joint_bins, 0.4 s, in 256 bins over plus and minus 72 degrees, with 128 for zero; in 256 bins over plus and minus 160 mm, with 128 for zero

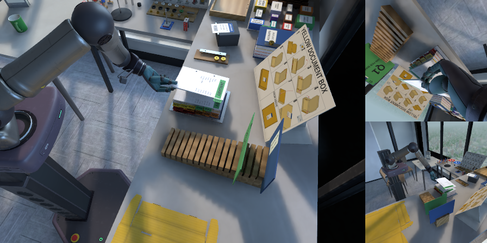R joints -32 69 33 96 65 -77 140, 510 321 145, 99 -13 10, 9 -11 -99, 0, tips 14 40 124, 23 53 125, 7 54 125, -9 41 58, -20 38 54. Torso joints 890. Base. Camera 589 -329 882, -4 54 -84, 100 5 -2

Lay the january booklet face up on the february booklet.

128 128 128 128 128 128 128 0 128 128 128 128 128 128 128 128 128 128 128 128 128 128 128 128 128 128 128
